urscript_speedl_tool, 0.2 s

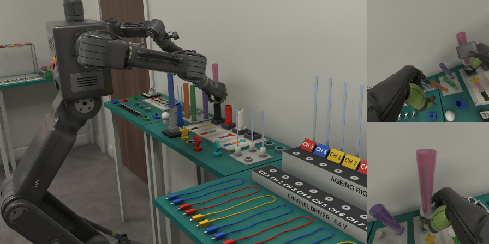R 118 489 1806, 2 82 57, 100 1 -4, 20, tips 14 22 124, 15 71 126, 6 43 72, -9 40 63, -21 39 57. L -42 368 1877, 0 100 -1, -71 -1 -70, 20, tips 15 -22 124, 15 -72 125, 6 -43 74, -10 -40 66, -21 -39 59. Base. Camera 1352, -2 31 95, 100 6 0

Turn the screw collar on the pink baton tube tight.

speedl(in_tool([-0.004, 0.007, -0.001, 0.75, -0.01, -1.05]), a=5) # right
rq_move(194) # right
set_thumb([-0.001, -0.008, 0.000]) # right
set_index([0.000, 0.000, 0.000]) # right
set_middle([0.000, 0.000, 0.000]) # right
set_ring([0.000, 0.000, 0.000]) # right
set_little([0.000, 0.000, 0.000]) # right
speedl(in_tool([0.005, 0.002, -0.001, 0.00, 0.00, 0.00]), a=5) # left
rq_move(199) # left
set_thumb([0.000, 0.000, 0.000]) # left
set_index([0.000, 0.000, 0.000]) # left
set_middle([0.000, 0.000, 0.000]) # left
set_ring([0.000, 0.000, 0.000]) # left
set_little([0.000, 0.000, 0.000]) # left
set_base([0.000, 0.000, 0.00])
